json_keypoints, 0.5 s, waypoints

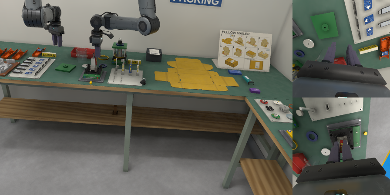R 170 -24 947, 0 -1 -100, -100 -1 0, 13. L 300 268 950, 0 0 -100, 50 87 0, 34. Base. Camera -1240 -282 1501, 86 -5 -51, 0 -100 9
{"right": {"points": [169.7, -23.2, 1066.5, 186.7, -24.0, 946.6, 153.8, -24.3, 946.4]}, "left": {"points": [300.0, 267.5, 1070.2, 313.6, 291.0, 950.3, 286.7, 244.3, 950.2]}, "base": [0.0, 0.0, 0.000]}

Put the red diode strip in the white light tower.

{"right": {"points": [169.6, -18.3, 1053.4, 179.5, -20.0, 933.4, 159.5, -20.2, 933.5]}, "left": {"points": [299.9, 267.1, 1070.1, 313.4, 290.6, 950.2, 286.6, 243.9, 950.1]}}
